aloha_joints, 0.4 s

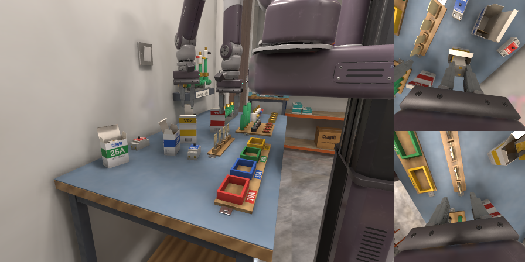R joints -5 5 57 118 31 0 64, 264 -173 974, -1 0 -100, 100 -1 -1, 50. L joints -39 44 15 86 1 36 -28, 406 -91 1006, -2 0 -100, 91 41 -2, 24. Torso joints 842. Base. Camera 56 610 1121, 39 -88 -28, -91 -41 0
[-0.673, 0.765, 0.259, 1.509, 0.025, 0.623, -0.494, 0.26, -0.079, 0.084, 0.991, 2.067, 0.537, 0.004, 1.119, 0.53, 0.842, 0.000, 0.000, 0.000]

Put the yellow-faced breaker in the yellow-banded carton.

[-0.670, 0.802, 0.273, 1.491, 0.027, 0.590, -0.498, 0.21, -0.085, 0.045, 1.300, 1.797, 0.549, 0.005, 1.112, 0.25, 0.842, 0.000, 0.000, 0.000]
